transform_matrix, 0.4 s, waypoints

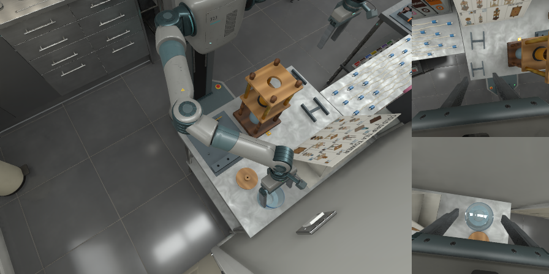R 853 -229 958, 34 0 -94, 1 -100 0, 128. L 472 310 1165, 0 0 -100, 0 -100 0, 73. Base. Camera 805 -566 1901, -31 23 -92, 56 83 2
right matrix: 0.940 0.006 0.342 0.853 0.006 -1.000 0.002 -0.229 0.342 0.000 -0.940 0.958; gripper: 0.128
left matrix: 1.000 0.001 -0.002 0.472 0.001 -1.000 0.001 0.310 -0.002 -0.001 -1.000 1.165; gripper: 0.073
base: 0.000 0.000 0.000

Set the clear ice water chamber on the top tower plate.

right matrix: 0.940 -0.002 0.341 0.854 -0.002 -1.000 -0.002 -0.228 0.341 0.001 -0.940 0.894
left matrix: 1.000 0.001 -0.002 0.472 0.001 -1.000 0.000 0.310 -0.002 0.000 -1.000 1.165
